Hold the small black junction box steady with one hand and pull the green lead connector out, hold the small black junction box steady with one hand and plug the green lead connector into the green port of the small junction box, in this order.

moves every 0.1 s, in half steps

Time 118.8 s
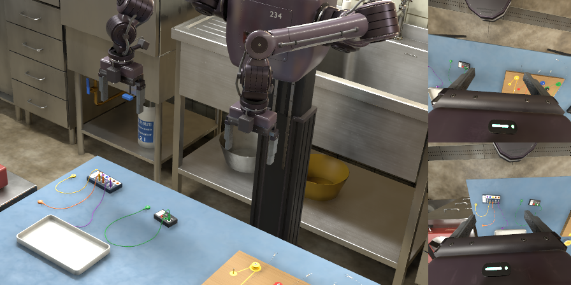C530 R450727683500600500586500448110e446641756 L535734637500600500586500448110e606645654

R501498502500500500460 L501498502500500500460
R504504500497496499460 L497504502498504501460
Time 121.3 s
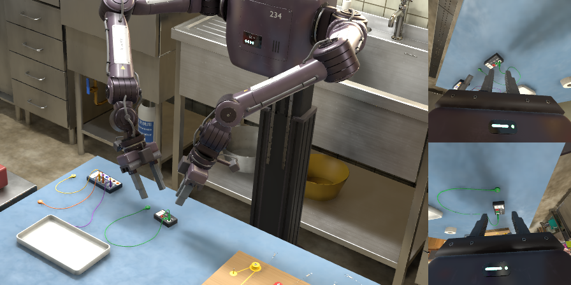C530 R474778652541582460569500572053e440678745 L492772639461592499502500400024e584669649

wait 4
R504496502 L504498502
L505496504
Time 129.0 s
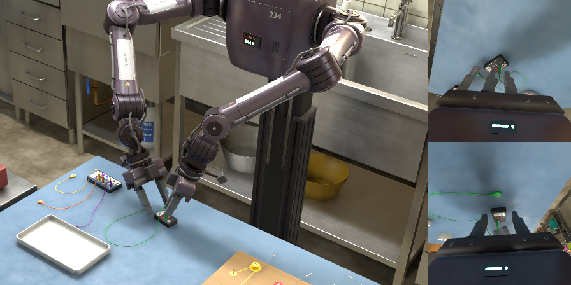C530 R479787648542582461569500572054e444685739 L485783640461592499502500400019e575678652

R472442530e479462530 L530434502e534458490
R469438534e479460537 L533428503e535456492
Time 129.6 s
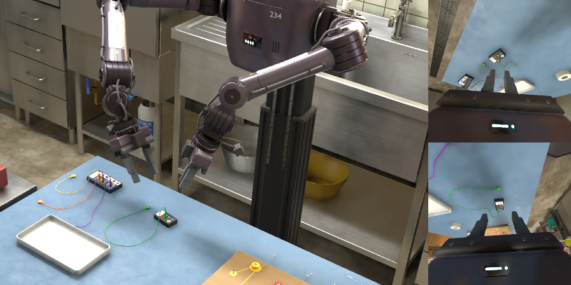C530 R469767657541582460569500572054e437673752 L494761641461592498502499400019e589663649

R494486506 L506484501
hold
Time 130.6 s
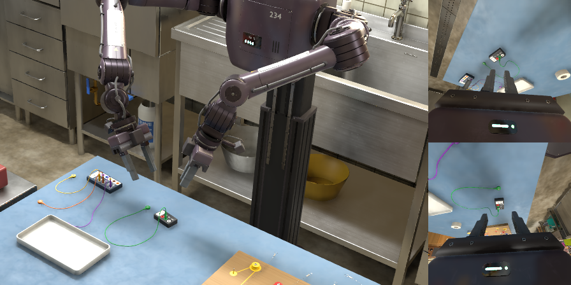C530 R468767658542582461569500572054e437672753 L494760641461592499502500400019e589662649

hold
hold
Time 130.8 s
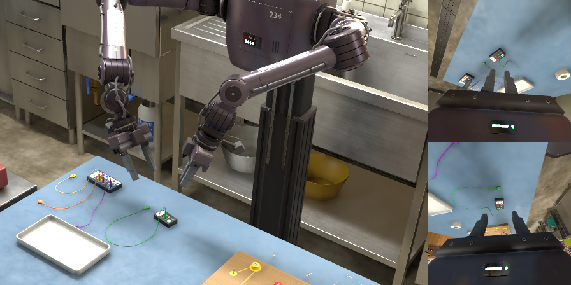C530 R468767658542582461569500572054e437672753 L494760641461592499502500400019e589662649

done
